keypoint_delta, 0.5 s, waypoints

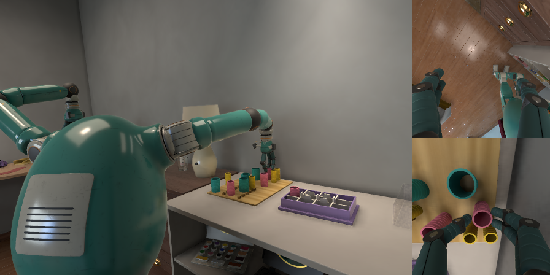R 300 334 1238, 1 100 1, 64 -2 76, 34, tips 0 -26 145, 12 25 146, -12 25 146. L -641 104 1173, 0 100 0, 99 0 -17, 126, tips 0 75 145, 12 -74 147, -12 -74 147. Base. Camera 404, -1 12 99, 100 7 0

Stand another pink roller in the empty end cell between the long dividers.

R499507500515499517487500484t500519494i500486497m500485496 L500500500 B500500500
